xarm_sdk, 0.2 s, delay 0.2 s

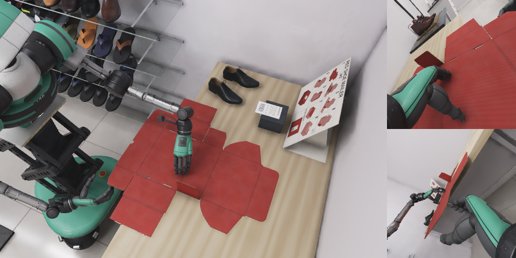R 361 -84 759, 13 97 19, 99 -11 -11, 76, tips 15 1 124, 21 92 126, 4 93 125, -13 93 121, -28 94 107. L 627 133 795, 2 -3 -100, -30 95 -4, 96, tips 15 13 123, 21 -106 124, 4 -106 126, -13 -107 121, -28 -103 103. Base. Camera 958 -491 1952, -24 56 -80, 91 41 1
right.set_servo_cartesian([360.8, -84.0, 759.4, -29.1, -77.2, -67.9])
right.set_gripper_position(677)
right.move_thumb(15.1, 1.1, 124.2)
right.move_index(21.1, 92.5, 125.6)
right.move_middle(4.1, 92.7, 125.0)
right.move_ring(-12.6, 93.0, 121.1)
right.move_little(-27.7, 94.0, 107.4)
left.set_servo_cartesian([627.2, 133.2, 795.0, -177.8, 0.7, -162.4])
left.set_gripper_position(850)
left.move_thumb(14.8, 12.7, 122.6)
left.move_index(21.1, -105.8, 124.2)
left.move_middle(4.2, -105.9, 125.7)
left.move_ring(-12.6, -107.1, 121.5)
left.move_little(-27.9, -102.9, 103.1)
base.move(0.0, 0.0, 0.0)

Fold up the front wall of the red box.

right.set_servo_cartesian([367.3, -4.1, 762.6, -24.2, -74.3, -70.7])
right.move_thumb(15.2, 1.0, 124.0)
right.move_index(21.1, 92.1, 125.3)
right.move_middle(4.1, 92.8, 125.1)
right.move_ring(-12.7, 92.4, 121.2)
right.move_little(-28.1, 94.7, 107.1)
left.set_servo_cartesian([626.1, 133.2, 777.9, -180.0, -0.3, -162.0])
left.set_gripper_position(798)
left.move_thumb(15.9, 8.7, 123.9)
left.move_middle(-0.3, -109.4, 126.6)
left.move_ring(-12.7, -107.0, 121.5)
left.move_little(-28.1, -104.6, 103.0)
